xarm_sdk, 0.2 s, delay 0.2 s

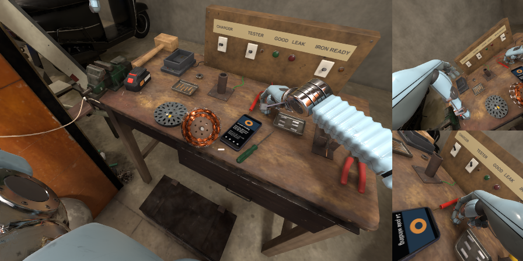R 705 53 773, -2 -1 -100, 91 42 -2, 0, tips 16 80 123, 25 89 126, 6 88 125, -9 63 68, -21 61 59. L 459 385 1132, 0 0 -100, -100 0 0, 108, tips 16 -23 126, 25 -155 127, 6 -155 127, -11 -156 122, -28 -156 103. Camera 156 39 1223, 56 32 -76, 50 -87 0
right.set_servo_cartesian([705.1, 52.8, 773.5, -179.1, 0.0, 114.7])
right.set_gripper_position(0)
right.move_thumb(16.2, 79.9, 123.4)
right.move_index(24.6, 88.8, 125.6)
right.move_middle(6.3, 87.6, 125.4)
right.move_ring(-9.2, 62.5, 67.6)
right.move_little(-20.7, 60.6, 58.8)
left.set_servo_cartesian([459.0, 384.8, 1132.2, 179.8, -0.1, -90.0])
left.set_gripper_position(850)
left.move_thumb(16.1, -22.9, 126.4)
left.move_index(24.9, -155.2, 127.3)
left.move_middle(6.5, -155.1, 127.3)
left.move_ring(-11.4, -155.8, 122.4)
left.move_little(-28.0, -155.7, 103.1)

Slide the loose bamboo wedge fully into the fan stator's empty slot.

right.set_servo_cartesian([705.0, 52.3, 772.7, -179.0, 0.0, 114.7])
right.set_gripper_position(21)
right.move_thumb(16.2, 74.0, 126.4)
right.move_index(25.6, 92.8, 127.6)
right.move_middle(7.1, 93.5, 127.4)
right.move_ring(-9.2, 63.5, 72.0)
right.move_little(-19.6, 60.6, 62.3)
left.set_servo_cartesian([459.0, 384.7, 1132.2, 179.8, 0.0, -90.0])
